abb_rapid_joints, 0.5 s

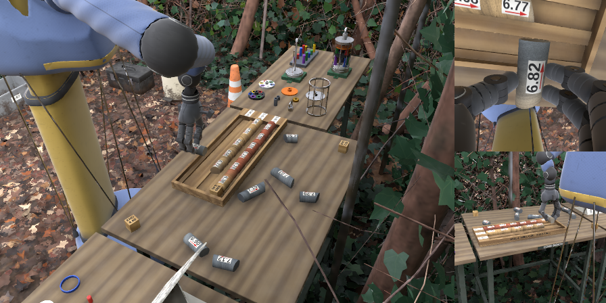R joints 83 48 -120 132 -71 -26 -74, 442 -273 117, -4 -9 -100, -41 -91 9, 28, tips 0 -25 176, 15 26 178, -15 25 178. Torso joints 865. Base. Camera 605 -1410 953, -3 79 -61, 100 1 -4
MoveAbsJ [82.8,48.2,-120.1,132.0,-71.4,-25.7,-73.6], vmax, fine, tool0;
g_MoveTo 28.2;
Set_thumb [0.0,-25.2,175.8];
Set_index [15.2,26.0,178.0];
Set_middle [-15.2,25.1,177.8];
Set_torso [865.1];
Set_base [0.0,0.0,0.0];

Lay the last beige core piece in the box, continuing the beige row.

MoveAbsJ [81.4,57.7,-116.7,128.4,-65.8,-23.0,-29.3], vmax, fine, tool0;
g_MoveTo 13.2;
Set_thumb [0.0,1.4,165.0];
Set_index [15.2,4.3,170.7];
Set_middle [-15.2,3.3,169.9];
Set_torso [866.5];
